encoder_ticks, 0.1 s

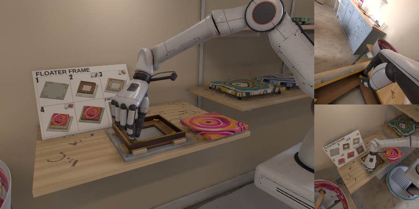R joints -32 33 82 22 82 -132, 489 451 905, -2 9 -100, -52 85 8, 3, tips 22 49 176, 23 84 178, 9 63 103, -14 58 92, -31 57 82. Torso joints 431. Base. Camera -162 773 1240, 80 -52 -30, -55 -84 -2
1684,2424,2986,2295,2986,543,3,22,49,176,23,84,178,9,63,103,-14,58,92,-31,57,82,431,0,0,2048

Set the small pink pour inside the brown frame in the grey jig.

1672,2418,2966,2277,3013,551,3,21,49,176,23,84,178,9,62,105,-14,57,93,-31,56,83,431,0,0,2048
